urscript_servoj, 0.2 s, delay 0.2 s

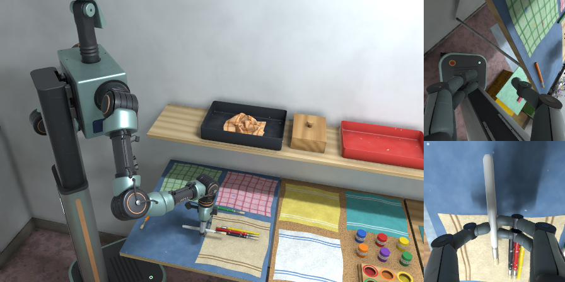R joints -24 44 108 39 -81 -36, 297 -419 820, -3 -2 -100, 67 75 -4, 9, tips 0 -14 129, 12 11 130, -12 11 130. L joints -48 -7 126 31 -74 80, 186 92 834, 14 -54 -83, 1 -84 55, 59, tips 0 39 146, 12 -38 146, -12 -38 146. Torso joints 810. Base. Camera -216 -1330 1975, 42 71 -56, 87 -49 2
servoj([-0.4228, 0.7658, 1.8838, 0.6815, -1.4187, -0.6201]) # right
rq_move(238) # right
set_thumb([0.000, -0.014, 0.129]) # right
set_index([0.012, 0.011, 0.130]) # right
set_middle([-0.012, 0.011, 0.130]) # right
servoj([-0.8447, -0.1142, 2.1994, 0.5324, -1.2838, 1.3987]) # left
rq_move(135) # left
set_thumb([0.000, 0.039, 0.146]) # left
set_index([0.012, -0.038, 0.146]) # left
set_middle([-0.012, -0.038, 0.146]) # left
set_torso([0.810])
set_base([0.000, 0.000, 0.0000])

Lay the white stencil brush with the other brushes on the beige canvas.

servoj([-0.1471, 0.6685, 1.6499, 0.6597, -1.4943, -0.7857]) # right
rq_move(255) # right
set_thumb([0.000, -0.013, 0.128]) # right
set_index([0.012, 0.010, 0.130]) # right
set_middle([-0.012, 0.010, 0.130]) # right
set_base([0.000, 0.000, -0.0006])
